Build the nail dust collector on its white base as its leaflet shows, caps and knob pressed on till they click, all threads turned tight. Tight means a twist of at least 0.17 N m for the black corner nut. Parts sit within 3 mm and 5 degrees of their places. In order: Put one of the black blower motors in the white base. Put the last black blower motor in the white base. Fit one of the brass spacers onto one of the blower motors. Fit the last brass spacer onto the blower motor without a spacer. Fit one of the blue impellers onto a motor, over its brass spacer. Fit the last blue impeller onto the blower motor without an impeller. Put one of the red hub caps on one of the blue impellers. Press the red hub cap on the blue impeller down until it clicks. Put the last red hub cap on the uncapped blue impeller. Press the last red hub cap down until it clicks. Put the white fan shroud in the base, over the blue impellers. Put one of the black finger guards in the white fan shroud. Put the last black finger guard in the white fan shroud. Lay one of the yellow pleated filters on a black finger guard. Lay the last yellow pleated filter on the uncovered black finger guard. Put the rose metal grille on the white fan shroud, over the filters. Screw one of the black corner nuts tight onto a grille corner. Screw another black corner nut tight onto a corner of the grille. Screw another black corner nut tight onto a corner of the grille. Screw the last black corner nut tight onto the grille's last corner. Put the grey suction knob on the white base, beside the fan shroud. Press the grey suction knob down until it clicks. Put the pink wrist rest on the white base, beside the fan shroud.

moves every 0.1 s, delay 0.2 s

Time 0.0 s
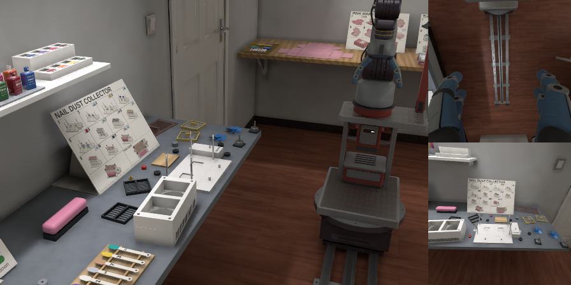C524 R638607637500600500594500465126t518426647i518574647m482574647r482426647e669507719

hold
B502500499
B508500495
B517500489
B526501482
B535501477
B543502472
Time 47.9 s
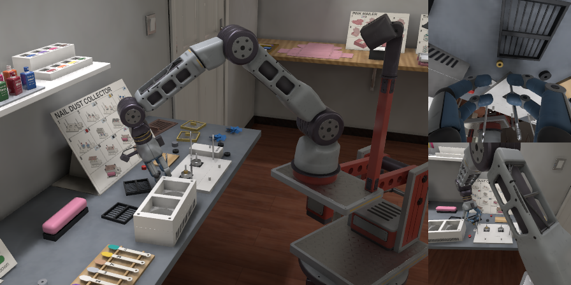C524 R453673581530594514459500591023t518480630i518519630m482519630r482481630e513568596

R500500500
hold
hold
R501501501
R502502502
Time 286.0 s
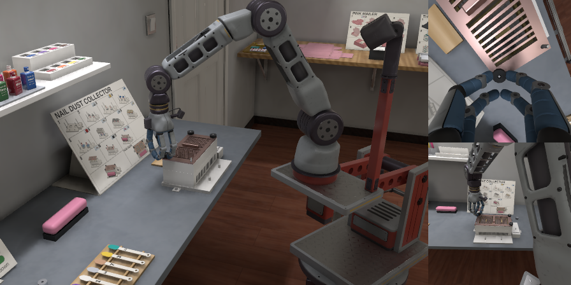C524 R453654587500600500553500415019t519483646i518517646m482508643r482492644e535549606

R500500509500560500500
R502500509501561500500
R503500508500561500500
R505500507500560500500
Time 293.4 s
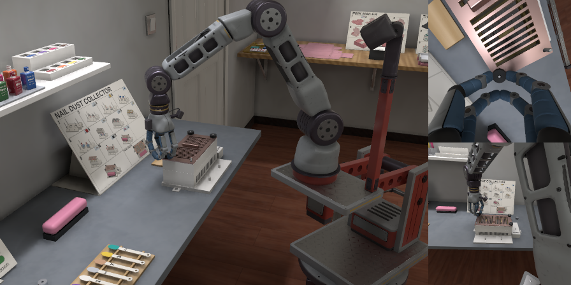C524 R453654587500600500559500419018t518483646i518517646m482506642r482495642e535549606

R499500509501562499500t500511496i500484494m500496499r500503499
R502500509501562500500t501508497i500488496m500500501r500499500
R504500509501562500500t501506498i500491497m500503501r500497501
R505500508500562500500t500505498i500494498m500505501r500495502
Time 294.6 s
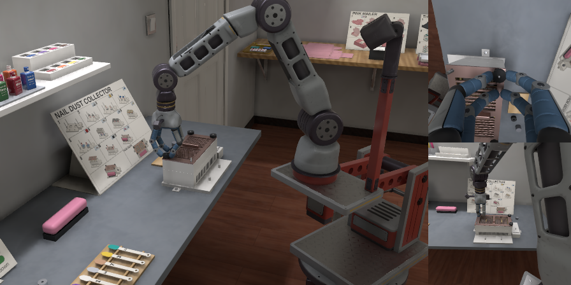C524 R459654594500600500406500534019t518483646i518517646m482508643r482492643e539546609

R506499492500562500500t500504498i499494498m500504501r500496501
R504500491500562500500t500504499i499495498m500504501r500496501
R502500490500563500500i499493498m500501501r500499501
R500500491501562500500t500508498i499488496m500496499r500504499
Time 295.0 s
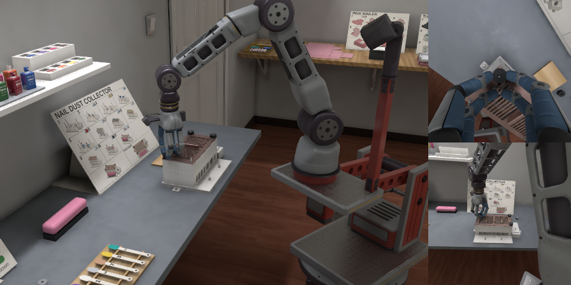C524 R461654591500600500464501593020t518482646i518518647m482511644r482489644e541545609

R498500491501562499500t500509496i499486495m500493497r500507497
R496500491500562499500t500507497i499489496m500496498r500504498
R494500493500559500500t500505498i499492498m500502501r500498501
R494500495500553500500t500504499i499493498m500504502r500496502
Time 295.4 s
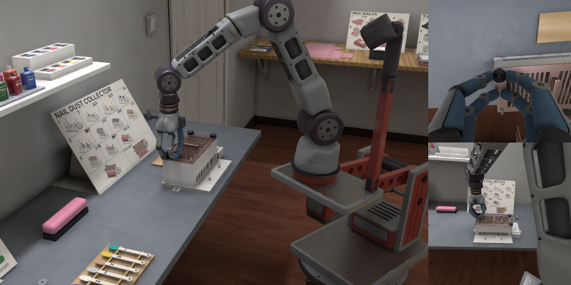C524 R461654588501600500547500588019t518483646i518517646m482507643r482492643e541545607

R495500496501539500500i499493498
R498500498500520500500i499494498m500503501r500497501
Rt501504499i499495498
Rt501503499i499495499m500503501r500497501
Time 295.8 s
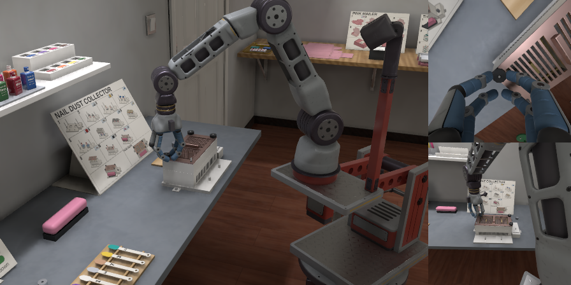C524 R459654586500600500591500542020t518482646i518518647m482510644r482489644e539546606

R500500500i499495499
R500500500500499500500t500502499i499496499m500501500r500499500
R501500501500494500500t500501500i500499500m500499500r500501500
R502500501500487500500t499500500i500500499
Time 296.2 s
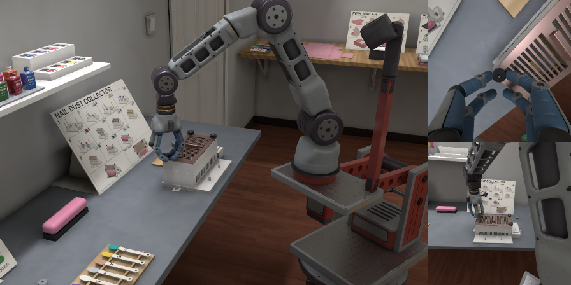C524 R459654586500600499591500541020t519482647i518518647m482513645r482486645e539546606

R503499502500472500500t500499500i500501500m500500499r500500499
R505498504500458500500m500501500r500499500
R505498507500446500500t500499500i500501500m500502500r500498500
R505499508500441500500t500497499i500502499m500504500r500496500
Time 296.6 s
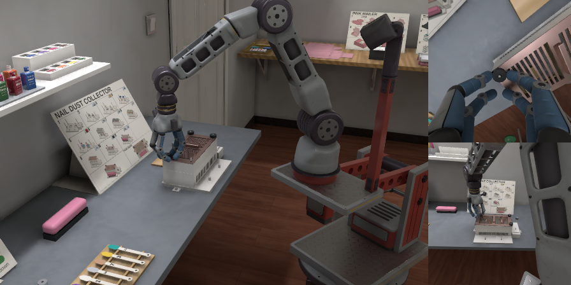C524 R460654586500600500577500564023t519481647i518520647m482512645r482487645e540546606

R503500509499438500500t500497500
R501499509499438500500t500498500i500502500m500506501r500495501
R499500510499438500500m500505501r500495501
R497500509500437501500m500505501r500496501
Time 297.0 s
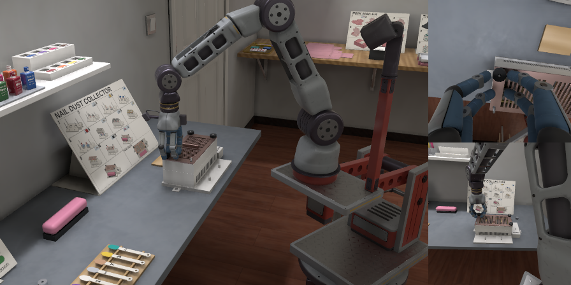C524 R461653589501600500507500600028t519478647i518521646m482516645r482484645e541545608

R495500509500437501500m500503501r500497501
R493500507500437500500
R492500505500438500500
R491500503499438500500
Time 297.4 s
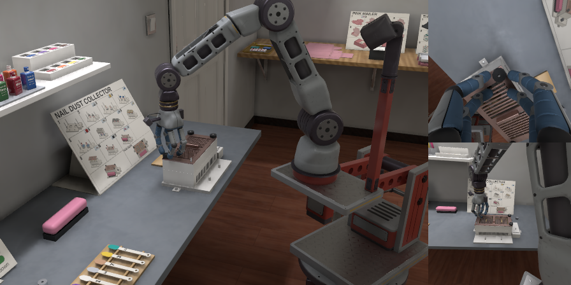C524 R460653593500600500429500570029t519478647i518522647m482521646r482479646e541545609

R491500502499438500500
R491501500500437500500
R491500497500437500500r500499500
R491500495500437500500
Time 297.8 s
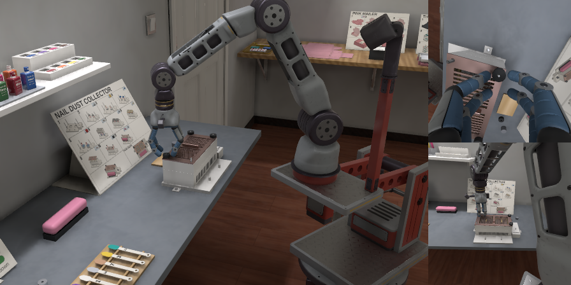C524 R457653594500600499400500492029t519478647i518522647m482522646r482479646e539546609

R492500494499438500500
R494500493499438500500
R496501492500438500500
R498500490500437501500
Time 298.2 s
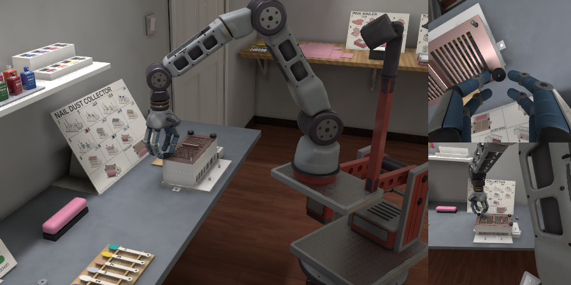C524 R453653592501600500441500419029t519478647i518522647m482522646r482478646e536548608

R500500490499437501500
R502499491499438500500
R504500492500438500500
R506500492500437500500
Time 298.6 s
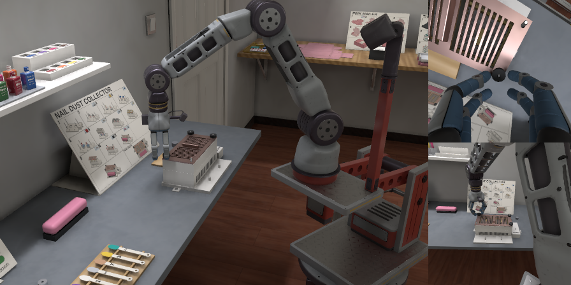C524 R453654589500600499523499403029t519478647i518522647m482522646r482478646e535549607

R507500493500437500500
R508500495499439500500
R508501497499444500500
R507502499500453500500
